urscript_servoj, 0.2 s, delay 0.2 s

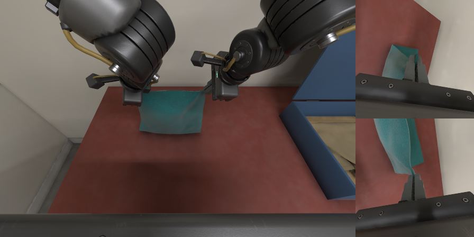R joints 136 21 -110 135 -59 -5 111, 468 -97 288, 50 21 -84, 86 0 51, 2. L joints 142 -2 -122 129 -70 10 123, 468 153 269, 47 37 -80, 86 0 51, 3. Torso joints 697. Base. Head 0 52. Camera 125 0 578, 62 0 -79, 0 -100 0
servoj([2.3662, 0.3637, -1.9264, 2.3512, -1.0226, -0.0820, 1.9356]) # right
rq_move(249) # right
servoj([2.4727, -0.0400, -2.1356, 2.2432, -1.2156, 0.1751, 2.1432]) # left
rq_move(248) # left
set_torso([0.697])
set_base([0.000, 0.000, 0.0000])
set_head([-0.0016, 0.9073])

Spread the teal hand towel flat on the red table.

servoj([2.3577, 0.3556, -1.9263, 2.3844, -1.0242, -0.1024, 1.9724]) # right
servoj([2.4621, -0.0503, -2.1281, 2.2779, -1.2133, 0.1625, 2.1896]) # left
rq_move(254) # left
